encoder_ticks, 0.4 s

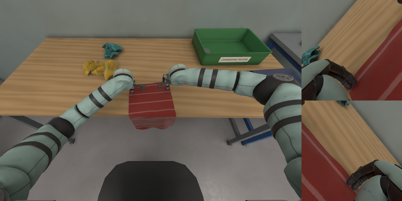R joints 77 43 -80 90 60 -68 89, 586 -89 22, 0 0 -100, 99 16 0, 34, tips 13 16 105, 18 63 105, 3 63 105. L joints 48 27 -39 95 47 -101 85, 565 103 21, 0 0 -100, -100 -5 0, 34, tips 13 -16 105, 18 -63 106, 3 -63 105. Torso joints 224. Base. Head 0 48. Camera 148 0 534, 55 0 -84, 0 -100 0
2919,2532,1139,3074,2735,1278,3061,34,13,16,105,18,63,105,3,63,105,2593,2351,1604,3133,2588,895,3017,34,13,-16,105,18,-63,106,3,-63,105,224,0,0,2048,2048,2595

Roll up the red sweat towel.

2910,2524,1138,3065,2716,1282,3069,34,13,16,105,18,63,105,3,63,105,2588,2349,1596,3118,2572,919,3009,34,13,-16,105,18,-63,106,3,-63,105,224,0,0,2048,2047,2595
